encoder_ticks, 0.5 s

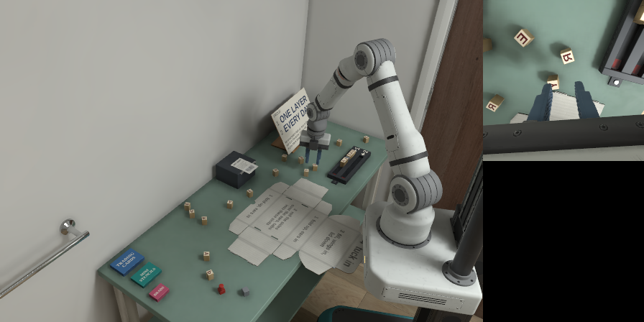R joints 52 35 113 0 32 43, 361 -383 72, -1 1 -100, -100 8 1, 31. Torso joints 516. Base. Camera 365 1089 1123, 15 -79 -59, -98 -19 1
2637,2452,3331,2048,2416,2533,31,516,0,0,2048

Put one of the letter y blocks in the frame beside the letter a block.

2601,2472,3322,2046,2404,2528,31,516,0,0,2048
